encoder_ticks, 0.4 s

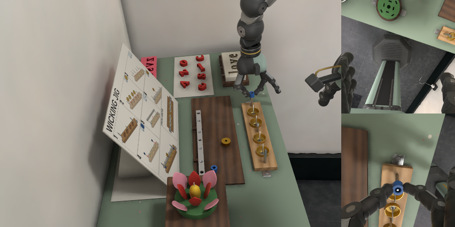R joints 9 114 -35 118 -58 11 -66, 312 -539 75, -4 1 -100, -100 4 4, 12, tips 0 -16 144, 23 84 143, 0 14 146, -23 81 144. L joints 140 5 -93 112 -69 46 -66, 330 -67 335, 0 0 -100, 0 -100 0, 126, tips 0 76 145, 23 -74 147, 0 -74 147, -23 -74 147. Torso joints 739. Base. Camera 698 357 800, -9 -77 -63, -97 22 -12
2148,3347,1647,3392,1383,2176,1292,12,0,-16,144,23,84,143,0,14,146,-23,81,144,3641,2108,989,3317,1263,2574,1297,126,0,76,145,23,-74,147,0,-74,147,-23,-74,147,739,0,0,2048

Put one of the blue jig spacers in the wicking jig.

2116,3300,1642,3369,1398,2130,1280,0,0,-8,141,23,88,140,0,1,141,-23,81,144,3641,2108,989,3318,1263,2574,1297,126,0,76,145,23,-74,147,0,-74,147,-23,-74,147,739,0,0,2048
